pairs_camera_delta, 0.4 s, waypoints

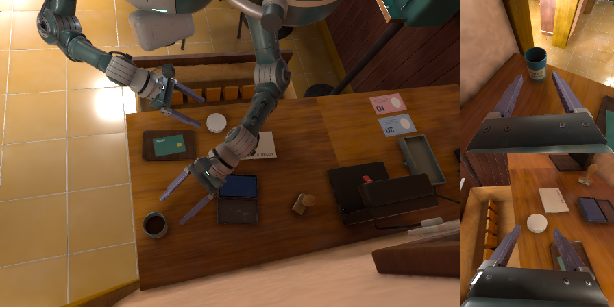R -92 -120 802, 71 32 63, -8 92 -38, 70. L -134 131 678, -69 69 21, -67 -72 16, 64. Camera 1667, 17 -36 -92

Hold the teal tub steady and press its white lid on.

R: position x=+11 y=+7 z=+13 rotation rx=+0.2 ry=+0.4 rz=+0.1 | L: position x=-13 y=+13 z=+4
